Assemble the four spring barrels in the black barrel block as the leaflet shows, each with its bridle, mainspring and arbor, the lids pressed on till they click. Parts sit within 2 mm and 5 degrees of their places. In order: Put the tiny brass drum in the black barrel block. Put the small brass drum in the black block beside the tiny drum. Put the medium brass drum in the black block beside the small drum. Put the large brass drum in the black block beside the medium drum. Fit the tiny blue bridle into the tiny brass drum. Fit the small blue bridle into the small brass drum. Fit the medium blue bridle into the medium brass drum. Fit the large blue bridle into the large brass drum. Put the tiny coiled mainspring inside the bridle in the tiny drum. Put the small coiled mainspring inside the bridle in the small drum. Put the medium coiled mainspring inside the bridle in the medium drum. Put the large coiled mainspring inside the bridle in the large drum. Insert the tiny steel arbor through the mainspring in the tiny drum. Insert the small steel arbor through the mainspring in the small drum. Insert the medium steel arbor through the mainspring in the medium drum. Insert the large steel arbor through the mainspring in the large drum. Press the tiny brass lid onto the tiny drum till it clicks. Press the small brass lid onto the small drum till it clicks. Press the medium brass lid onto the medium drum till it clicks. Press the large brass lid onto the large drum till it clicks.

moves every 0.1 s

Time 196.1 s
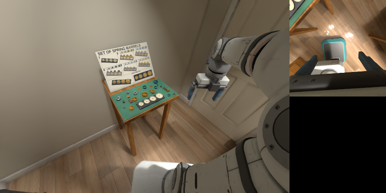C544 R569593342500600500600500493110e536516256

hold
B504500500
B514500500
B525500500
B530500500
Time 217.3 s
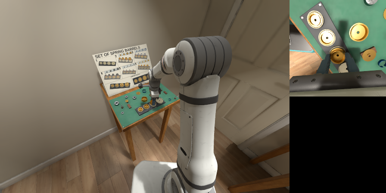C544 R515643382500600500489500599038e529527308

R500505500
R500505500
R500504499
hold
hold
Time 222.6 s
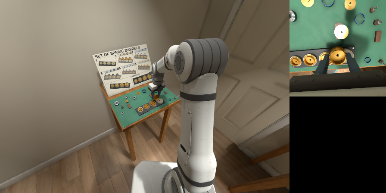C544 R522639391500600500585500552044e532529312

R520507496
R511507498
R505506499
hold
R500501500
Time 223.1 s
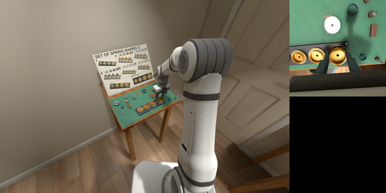C544 R528642390500600500586500552044e534530313

hold
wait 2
R500500499
R500501500
R500503500
R500505501
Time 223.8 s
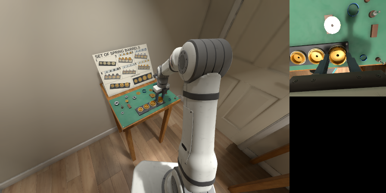C544 R528643390500600500586500552044e534530313

R500505500
R500503500
hold
hold
R500500500501500500510
R500500500501500500508
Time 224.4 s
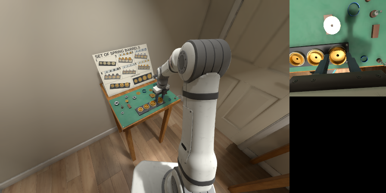C544 R528644390500600500586500552045e534530314

hold
hold
hold
hold
R500497500
R500493500500498500478
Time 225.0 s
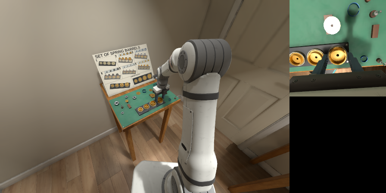C544 R528644390500600501585500552048e534530313

R504490500500488500500
R509490501500477500500
R515492504500469500500
R519494505500464499500
R521496505500461499500
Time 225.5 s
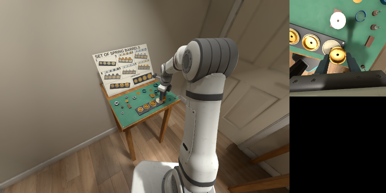C544 R534640391500600500551500586044e537529312

R522497505500458499500
R523498505500457500500
R522499505500457500500
R520500504500459499500
R517501504500461499500
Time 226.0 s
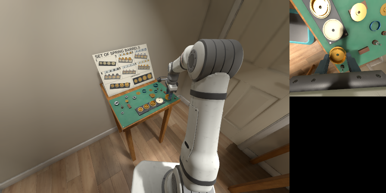C544 R545639394500600500480500598044e541530314

R513502503500466499500
R509502502500471500500
R505502501500482500500
hold
R501501500
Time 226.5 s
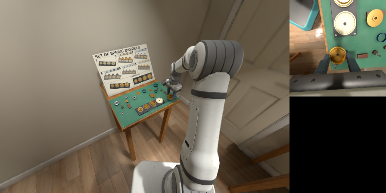C544 R549640395500600500448500585044e543531315

hold
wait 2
R499494500
R497489499
R488489497
R477493494
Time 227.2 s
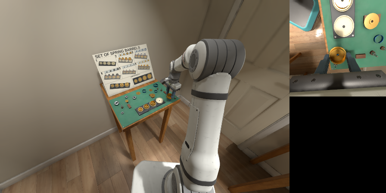C544 R545637394500600500448500585044e542530314

R467498492
R463501491
R467504492
R473506493
R482507495
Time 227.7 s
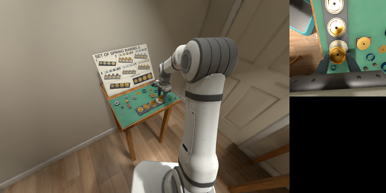C544 R529639390500600500448500585044e535529311

R489507497
R496506499
hold
R500501500
hold
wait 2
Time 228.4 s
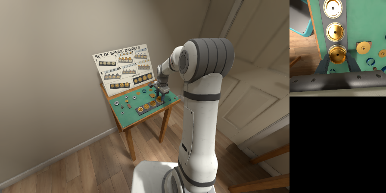C544 R528641390500600500448500585044e534529312

R500500499
R500501499
R500503499
R500504500
R500505500
R500503500
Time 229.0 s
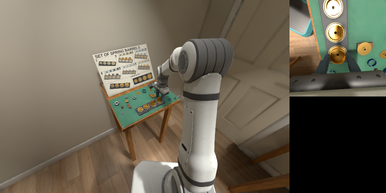C544 R528643389500600500448500585044e534530313

R500501500
hold
hold
R500500500500500500510
R500500500500500500508
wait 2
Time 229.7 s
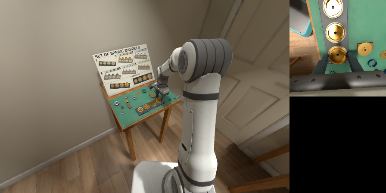C544 R528643390500600500448500585052e534530313

hold
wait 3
R503493500
R507488502
R518487504
R529491507500500500478
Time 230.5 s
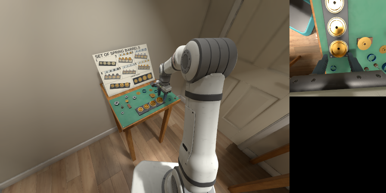C544 R533639391500600500448500585052e536529312

R537496509
R537499509
R530503507
R522504506
R512504503
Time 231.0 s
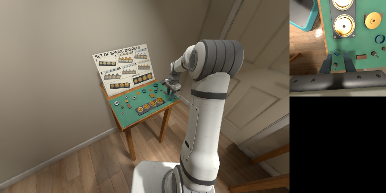C544 R548640395500600500448500585030e542531315

R506503501
R502502500
hold
hold
hold
R500509500
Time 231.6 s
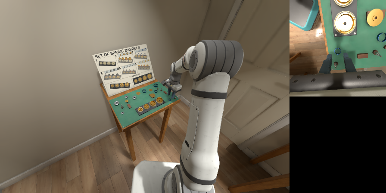C544 R549640395500600500448500585030e543531315

R500518500
R500521500
R500516500
R500511500
R500506500
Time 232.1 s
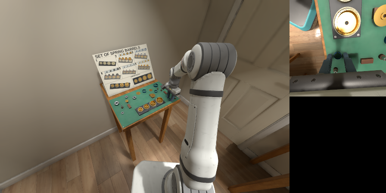C544 R549649395500600500448500585030e543534319

hold
hold
R500500500500500500487
hold
hold
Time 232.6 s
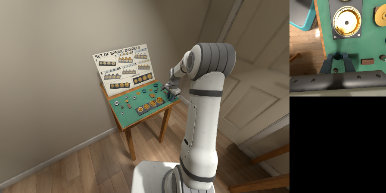C544 R549649395500600500448500585023e543534320

hold
hold
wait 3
R500495499
R499490499500502500500
R496485498500511500500
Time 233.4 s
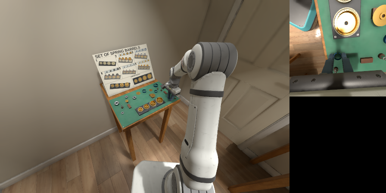C544 R548647395500600500450500587021e543533319

R491482496500521499500
R483482492501529499500
R477484488501533499500
R473488486500536499500
R472491486499539499500
